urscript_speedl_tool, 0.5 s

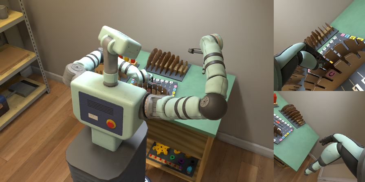R 326 717 973, 0 100 0, 45 0 89, 81, tips 13 -10 103, 18 89 104, 3 90 105. L 83 1072 1261, 9 98 17, -34 19 -92, 1, tips 13 -35 104, 17 -49 105, 3 -49 106. Base. Camera 1190, 0 67 74, 100 0 0

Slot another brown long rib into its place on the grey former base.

speedl(in_tool([0.000, 0.001, 0.000, 0.00, 0.00, 0.00]), a=5) # right
rq_move(0) # right
set_thumb([0.000, 0.000, 0.000]) # right
set_index([0.000, 0.000, 0.000]) # right
set_middle([0.000, 0.000, 0.000]) # right
speedl(in_tool([0.000, -0.006, -0.008, 0.00, 0.00, 0.00]), a=5) # left
rq_move(240) # left
set_thumb([-0.002, 0.016, 0.002]) # left
set_index([0.002, -0.025, 0.007]) # left
set_middle([-0.005, -0.009, 0.001]) # left
set_base([0.000, 0.000, 0.000])
